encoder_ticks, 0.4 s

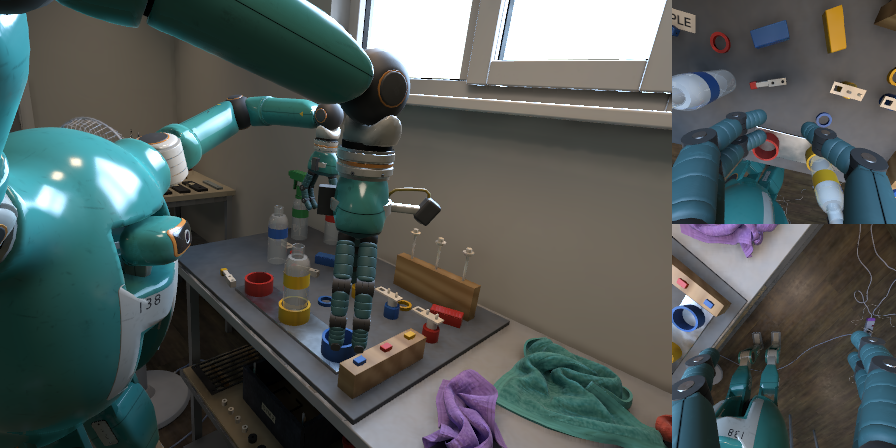R joints 150 55 -137 90 -38 72 -58, 477 -200 285, 0 0 -100, 0 -100 0, 126, tips 0 -75 146, 12 74 147, -12 74 147. L joints 103 100 -82 110 -71 94 -1, 381 401 227, -3 2 -100, 83 -55 -4, 34, tips 0 26 146, 12 -25 147, -12 -25 147. Torso joints 476. Base. Camera 470 -616 510, -4 95 -31, 99 7 8
3755,2674,486,3074,1618,2868,1393,126,0,-75,146,12,74,147,-12,74,147,3224,3182,1113,3296,1242,3118,2035,34,0,26,146,12,-25,147,-12,-25,147,476,0,0,2048

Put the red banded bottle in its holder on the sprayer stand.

3754,2673,486,3074,1619,2869,1393,126,0,-75,146,12,74,147,-12,74,147,3165,3225,1107,3104,1215,3128,2027,34,0,26,145,12,-26,146,-12,-26,147,476,0,0,2048
